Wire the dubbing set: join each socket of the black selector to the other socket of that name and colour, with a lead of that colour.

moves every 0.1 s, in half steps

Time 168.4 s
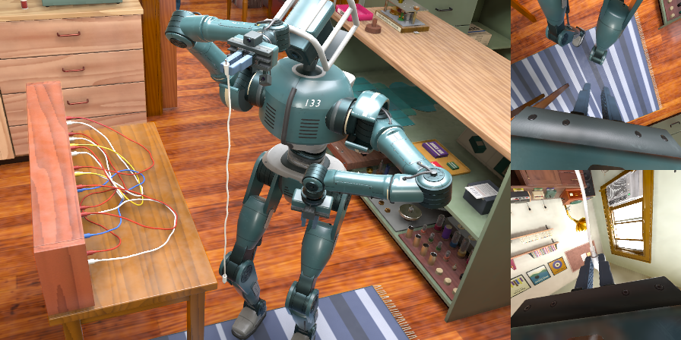C536 R494624519448504415585500448011e462638606 L560763554506597524596500473021e625693515

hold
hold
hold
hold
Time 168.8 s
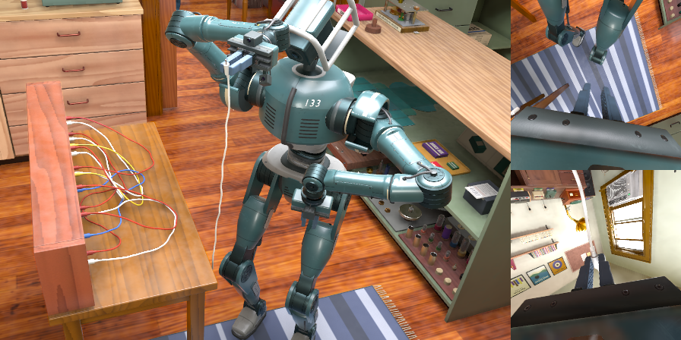C536 R494624519448504415585500448011e462638606 L560763554506597524596500473021e625693515

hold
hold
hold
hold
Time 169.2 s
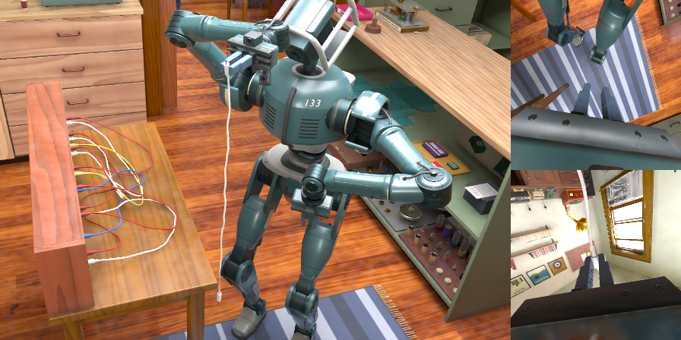C536 R494624519448504415585500448011e462638606 L560763554506597524596500473021e625693515

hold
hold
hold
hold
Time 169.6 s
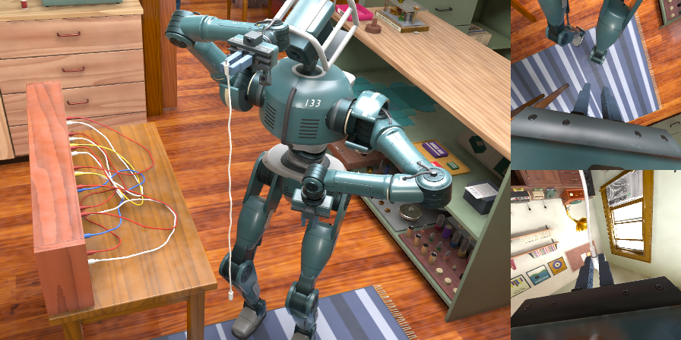C536 R494624519448504415585500448011e462638606 L560763554506597524596500473021e625693515

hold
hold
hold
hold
